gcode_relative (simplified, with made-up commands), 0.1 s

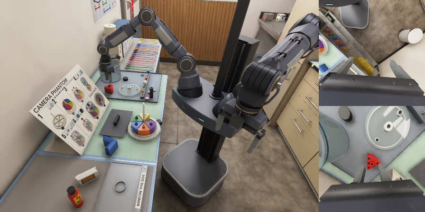R 412 -554 102, 0 0 -100, 0 100 0, 38. L 397 322 307, 0 0 -100, 0 100 0, 110. Base. Camera 854 459 758, -52 -58 -63, -76 64 4

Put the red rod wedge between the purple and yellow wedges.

T1 G91 G1 X0.5 Y-0.1 Z-0.8
